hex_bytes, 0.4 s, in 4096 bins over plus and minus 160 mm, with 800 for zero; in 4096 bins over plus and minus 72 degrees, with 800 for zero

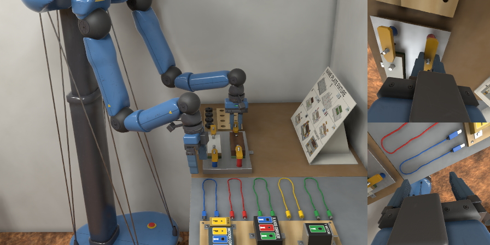R 24 826 1370, 12 99 -8, -31 -4 -95, 94. L 196 887 1772, -1 100 0, 100 1 -4, 23. Base. Camera 964, -1 44 90, 100 3 0

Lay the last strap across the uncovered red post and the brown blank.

800800800800800800000800800823800800800A14800800800
